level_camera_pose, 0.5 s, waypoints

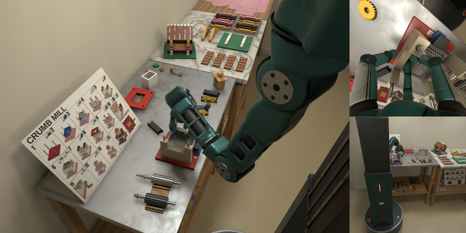R 30 767 714, 0 100 1, -33 1 -94, 24, tips 0 -34 152, 12 7 151, -11 6 151. Base. Camera 1700, 0 69 72, 100 0 0
R508692429500600501467501406024t500500500i500500500m500500500 B500500500

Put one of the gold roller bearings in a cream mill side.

R508692428500600501467501406053t500499500i517510501m482510501
